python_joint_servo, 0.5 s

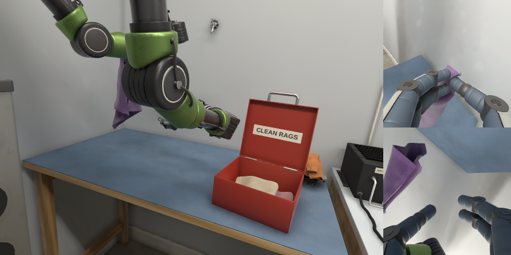R joints 12 2 71 106 -86 119, 462 -66 220, -14 96 -24, -71 -27 -65, 32, tips 0 -25 145, 12 24 147, -12 24 146. L joints -25 35 73 -83 -109 -159, 571 186 426, -42 74 -53, 71 63 31, 0, tips 0 12 145, 12 -3 146, -12 -1 146. Torso joints 795. Base. Camera -257 -481 397, 89 38 -25, 41 -91 7
right.servo_j([0.212, 0.040, 1.234, 1.843, -1.495, 2.081])
right.gripper.move(0.032)
right.move_thumb(0.000, -0.025, 0.145)
right.move_index(0.012, 0.024, 0.147)
right.move_middle(-0.012, 0.024, 0.146)
left.servo_j([-0.428, 0.618, 1.268, -1.456, -1.909, -2.771])
left.gripper.move(0.000)
left.move_thumb(0.000, 0.012, 0.145)
left.move_index(0.012, -0.003, 0.146)
left.move_middle(-0.012, -0.001, 0.146)
torso.move(0.795)
base.move(0.000, 0.000, 0.000)

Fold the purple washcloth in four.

right.servo_j([0.212, 0.041, 1.233, 1.842, -1.495, 2.079])
left.servo_j([-0.429, 0.619, 1.269, -1.457, -1.910, -2.773])
left.move_thumb(0.000, -0.012, 0.131)
left.move_index(0.012, 0.015, 0.136)
left.move_middle(-0.012, 0.018, 0.136)
torso.move(0.796)
